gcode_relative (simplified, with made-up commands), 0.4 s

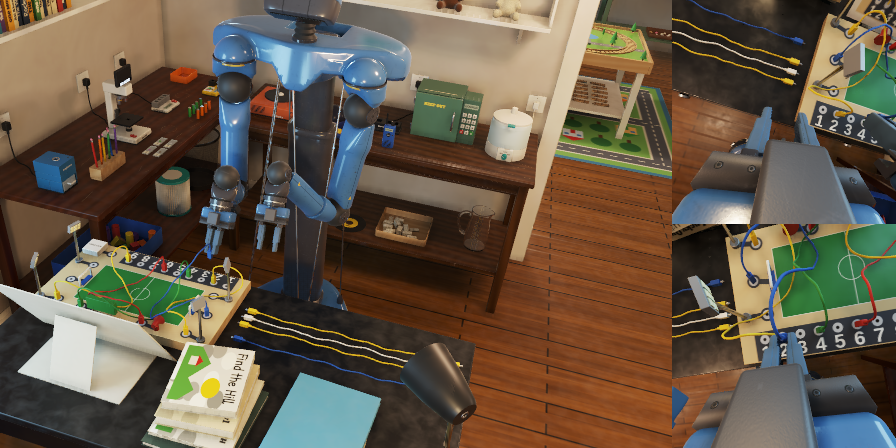R 496 -108 144, 53 0 -85, 0 -100 0, 12. L 452 53 171, 55 6 -84, 14 -99 2, 35. Base. Camera 1936 619 1306, -81 -20 -55, -28 96 8

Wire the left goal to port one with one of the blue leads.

T1 G91 G1 X3.8 Y43.2 Z-42.6 A0.0 B0.0 C0.0 S0.0
T2 G91 G1 X-7.0 Y71.7 Z2.5 A0.7 B1.2 C-6.6 S35.0
